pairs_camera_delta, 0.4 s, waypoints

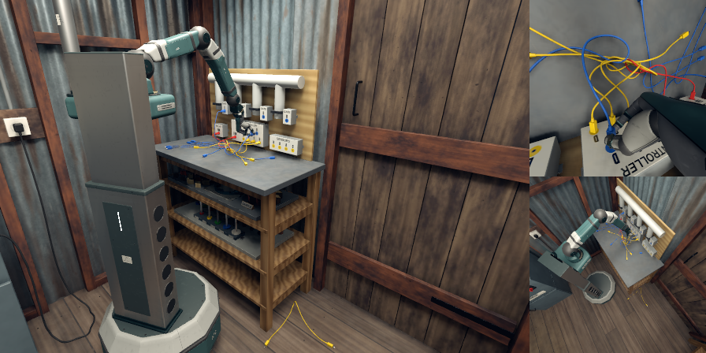R -77 -255 1693, 80 44 41, -60 54 59, 2, tips 17 34 124, 16 57 126, 7 45 62. Base. Camera 1325, 1 -93 -35

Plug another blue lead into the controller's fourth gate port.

position x=+2 y=-1 z=+0 rotation rx=-0.5 ry=+1.7 rz=+2.7 grip=-2 thumb thumb_x=+1 thumb_y=+8 thumb_z=-2 index index_x=+1 index_y=-9 index_z=-3 middle middle_x=+0 middle_y=+0 middle_z=+0 | base forward=+0 left=+0 turn_left=+0.0
